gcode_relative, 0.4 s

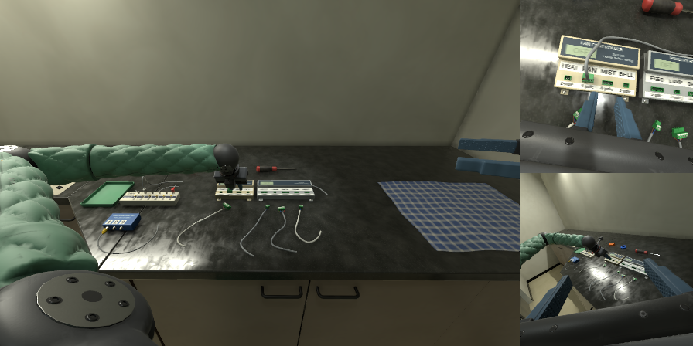R 629 -21 382, 5 98 -17, 100 -6 -2, 110. L 621 558 78, 45 26 -86, 53 -85 2, 26. Camera 131 59 542, 68 53 -50, 61 -79 0

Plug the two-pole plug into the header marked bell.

T1 G91 G1 X0.3 Y0.5 Z-0.2
T2 G91 G1 X6.7 Y-64.1 Z-5.4 A5.5 B-9.6 C-9.9 S26.2
